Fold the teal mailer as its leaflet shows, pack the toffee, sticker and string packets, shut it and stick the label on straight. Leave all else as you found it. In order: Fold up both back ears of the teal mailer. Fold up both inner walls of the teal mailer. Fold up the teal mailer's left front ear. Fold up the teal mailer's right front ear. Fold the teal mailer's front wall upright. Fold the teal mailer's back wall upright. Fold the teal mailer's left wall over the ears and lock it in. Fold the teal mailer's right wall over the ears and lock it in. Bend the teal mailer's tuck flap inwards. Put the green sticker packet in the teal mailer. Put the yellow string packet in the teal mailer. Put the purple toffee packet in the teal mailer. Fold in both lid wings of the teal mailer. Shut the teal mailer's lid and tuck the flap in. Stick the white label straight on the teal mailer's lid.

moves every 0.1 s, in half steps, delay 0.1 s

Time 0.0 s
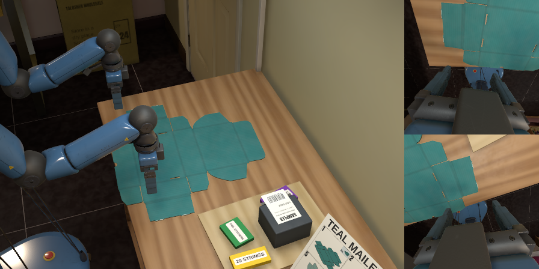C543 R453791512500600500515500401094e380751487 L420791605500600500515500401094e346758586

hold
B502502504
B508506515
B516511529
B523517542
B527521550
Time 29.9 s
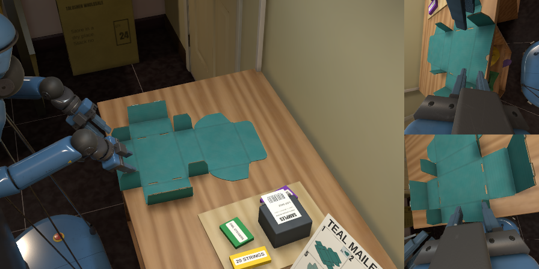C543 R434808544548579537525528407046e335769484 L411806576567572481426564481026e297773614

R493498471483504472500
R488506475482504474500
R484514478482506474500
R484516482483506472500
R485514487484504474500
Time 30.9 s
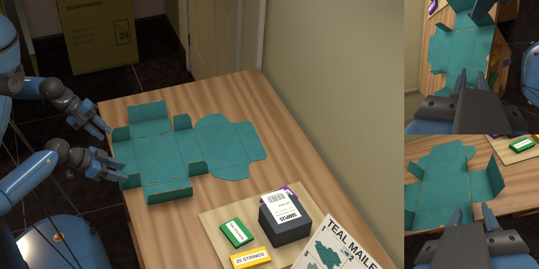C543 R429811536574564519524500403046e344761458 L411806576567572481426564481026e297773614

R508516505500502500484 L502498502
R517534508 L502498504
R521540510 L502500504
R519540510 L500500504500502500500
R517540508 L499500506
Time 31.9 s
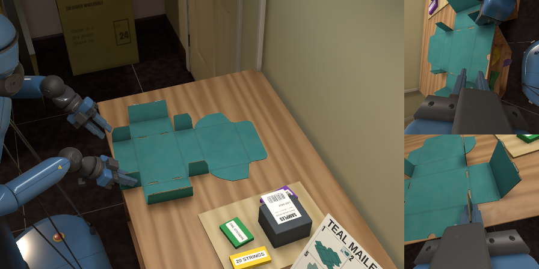C543 R436824539575564518523500403006e345767468 L412806577567572481426564482026e297773613

R504500498497500512500
R506498501494502524500
R510496501491502535500
R514496501488500545500
R516496504487500549500
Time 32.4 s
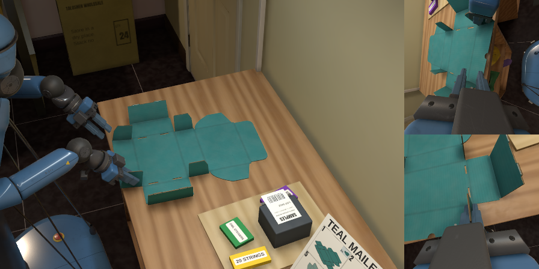C543 R438823539556582513524500403006e344771480 L411806577567572481426564482026e297773613

R516498506487500549500
R514500503487500549500
R514502503487502551500 L506506501
R516504504487502551500 L526534502
R514504503487500547500 L542558504
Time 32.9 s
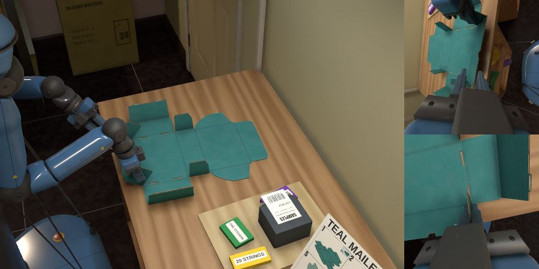C543 R442822541513599503524500403006e366779500 L414809577567572481426564482026e298773612

R508504501491500529500 L532544503
R504504498
hold
hold
hold
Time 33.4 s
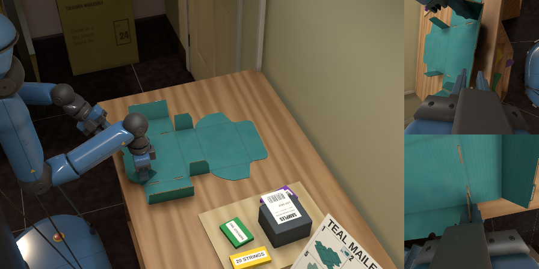C543 R443822541501600500524500403006e373779504 L417815578567572481426564482026e301775610

hold
hold
L502500498
hold
hold
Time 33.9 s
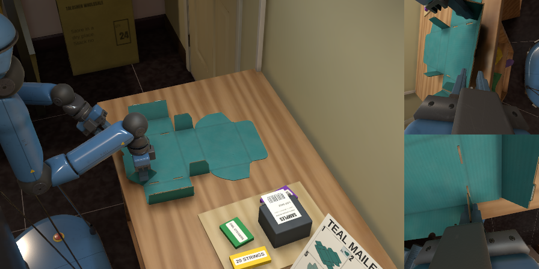C543 R443822541501600500524500403006e373779504 L418815578567572481426564482026e302775610

hold
L520522496
L541544490
L548550487
L543544488
L525526492
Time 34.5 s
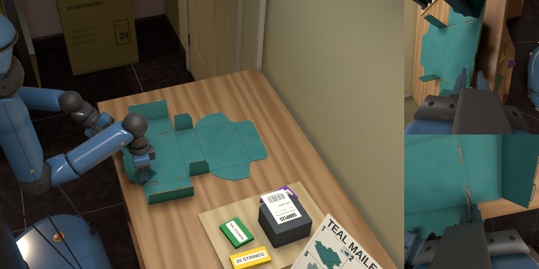C543 R443822541501600500524500403006e373779504 L426824575567572481426564482026e311777607

hold
L500500500
L500500500500500500474
hold
hold
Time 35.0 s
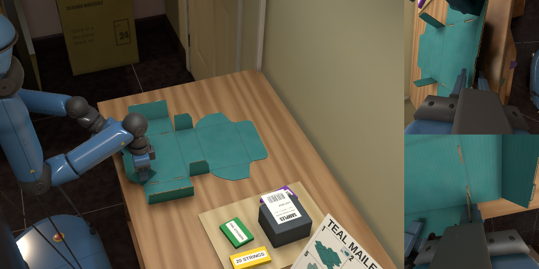C543 R443822541501600500524500403006e373779504 L428826575567572481426564482026e312778607

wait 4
L500500500500500502500
hold
hold
R500500500500500500500
hold
hold
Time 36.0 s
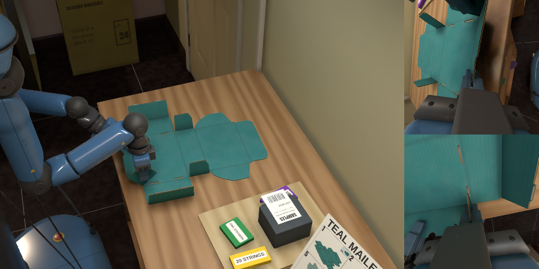C543 R443822541500600500524500403006e373779505 L428826575567572481426565482007e312778607

hold
R500500500500500500530
hold
L500500500
hold
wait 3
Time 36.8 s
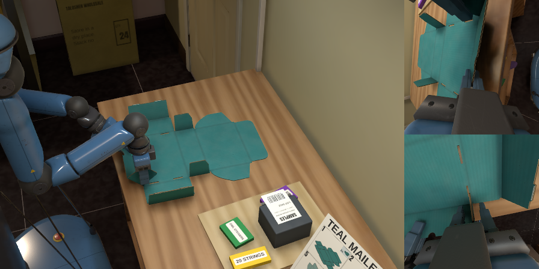C543 R443822541500600500524500403036e374779505 L428826575567572481426565482007e312778607

hold
R510496501
R533484507
R555472513
R563468514
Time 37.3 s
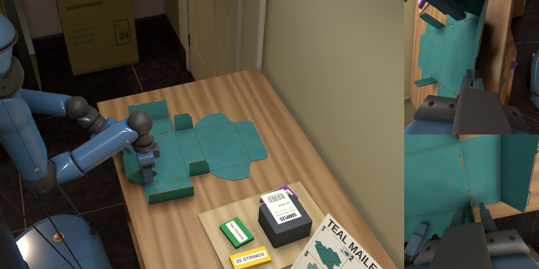C543 R450819542500600500524500403036e380779508 L428826575567571481426565482007e312778607

R565468514 L500500500499500512500
R567468518 L500498502493498535500
R566472520498500502500 L500496504487498553500
R568484523498500504500 L497496506487498555500
R570492527499500506500 L495496508487498551500
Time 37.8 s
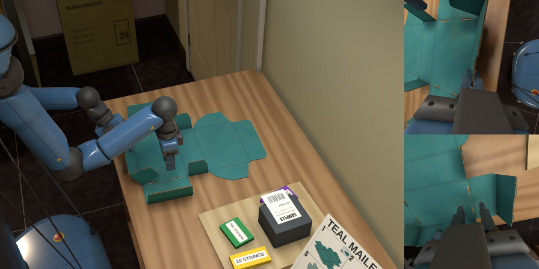C543 R468812548498600499524500403036e399774516 L428825575542587475410537477008e325779603

R568496529499498510500 L495498510489498549500
R566498528497498514500 L495500510489496547500
R566498528495498514500 L499502510490496545500
R556498525497498510500 L499502508490498537500
R529500513499498506500 L500502504494498522500
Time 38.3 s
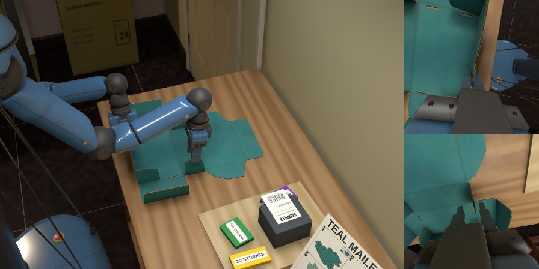C543 R486811555487599496525500403036e421762525 L428824577506594466403497475008e346778602

R506500503
R496498500500500498500
hold
hold
hold
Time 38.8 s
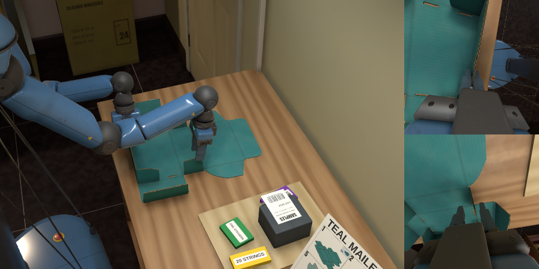C543 R487811556487599496526500403036e422762526 L428824578503594465404494474007e347777602

hold
R502500502
R502500502
hold
hold
R500522500497500508500
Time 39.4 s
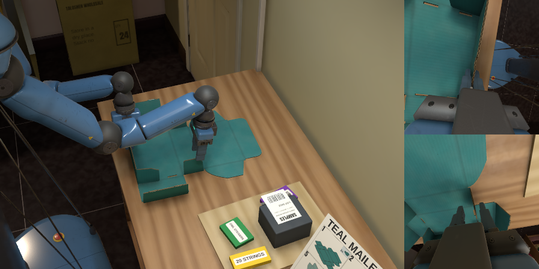C543 R487811556487599496526500403036e422761526 L428824578503594465404493474007e347777602

R500542500496500516500
R500548502496500518500
R500546502496500516500
R500546500494500516500
R498542500494500516471
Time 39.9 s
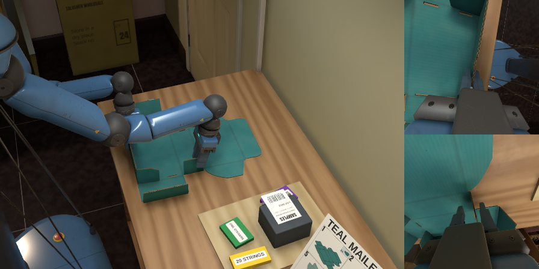C543 R487823556473596493526500403036e432753530 L428824578503594465404493474007e347777602

R498524500497500510500
hold
R500502500
hold
hold
